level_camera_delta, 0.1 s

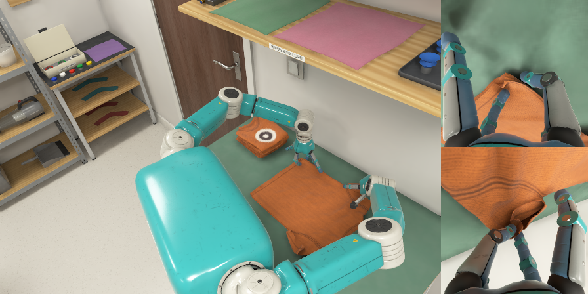R 391 1051 829, 11 77 63, 12 -64 76, 0, tips 0 -5 125, 75 0 122, 0 6 128, -75 0 122. L 196 1082 1021, 0 100 0, 80 0 60, 27, tips 0 21 123, 90 0 114, 0 -20 122, -92 0 112. Base. Camera 1895, -10 68 73, 99 14 0

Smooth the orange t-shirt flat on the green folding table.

R500500500500500500501t500525482i501500500m500461472r499500500 L499504500500500500502i504500496m500498502r496500496
